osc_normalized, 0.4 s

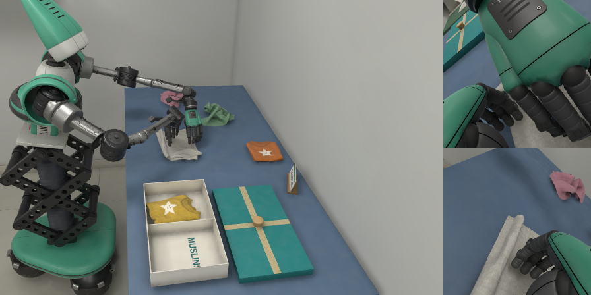R 519 -38 29, 0 3 -100, -5 100 3, 45, tips 15 17 124, 21 77 125, 4 77 125, -12 77 121, -28 80 109. L 619 -26 28, -1 -2 -100, -7 100 -2, 45, tips 15 -17 124, 21 -77 125, 4 -77 125, -13 -78 121, -27 -80 109. Base. Camera 384 -1653 990, 20 83 -52, 98 -20 7

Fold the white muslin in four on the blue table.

[0.002, 0.007, -0.032, 0.000, 0.000, 0.000, 0.05, 0.000, 0.000, 0.000, 0.000, 0.000, 0.000, 0.000, 0.000, 0.000, 0.000, 0.000, 0.000, 0.000, 0.000, 0.000, 0.000, -0.008, -0.031, 0.000, 0.000, 0.000, 0.06, 0.000, 0.000, 0.000, 0.000, 0.000, 0.000, 0.000, 0.000, 0.000, 0.000, 0.000, 0.000, 0.000, 0.000, 0.000, 0.000, 0.000, 0.000]
